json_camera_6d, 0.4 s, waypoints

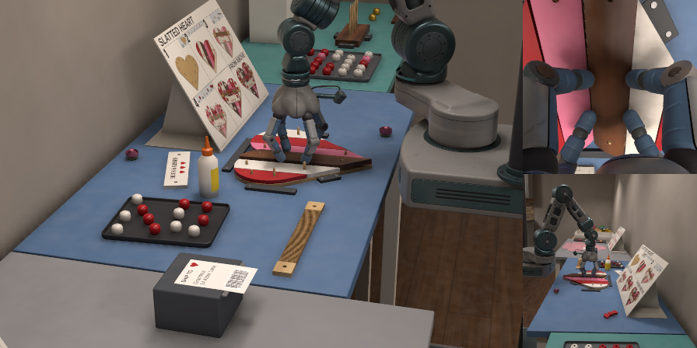R 77 -51 1913, 2 91 41, -86 22 -46, 56, tips 0 -38 156, 38 0 156, 0 38 156, -38 0 156. Base. Camera 783, -1 -91 -41
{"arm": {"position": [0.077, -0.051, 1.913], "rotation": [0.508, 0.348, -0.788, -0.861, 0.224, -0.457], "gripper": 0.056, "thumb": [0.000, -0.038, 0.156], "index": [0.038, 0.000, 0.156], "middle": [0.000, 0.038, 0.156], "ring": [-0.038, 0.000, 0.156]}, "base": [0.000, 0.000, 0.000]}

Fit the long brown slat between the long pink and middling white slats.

{"arm": {"position": [0.077, -0.049, 1.913], "rotation": [0.508, 0.348, -0.788, -0.861, 0.224, -0.456], "gripper": 0.061, "thumb": [0.000, -0.048, 0.157], "index": [0.047, 0.000, 0.157], "middle": [0.000, 0.047, 0.157], "ring": [-0.047, 0.000, 0.157]}, "base": [0.000, 0.000, 0.000]}
